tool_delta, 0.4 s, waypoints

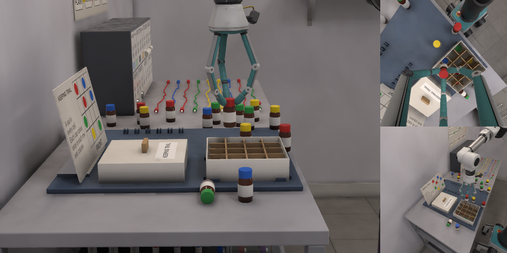R 78 254 1211, 1 100 1, 23 0 -97, 20, tips 0 -16 199, 14 8 199, -15 8 199. Base. Camera 403, -1 25 97, 100 2 0

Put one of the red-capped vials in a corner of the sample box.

R448597506499499500485t500512496i484490493m517491493 B500500500
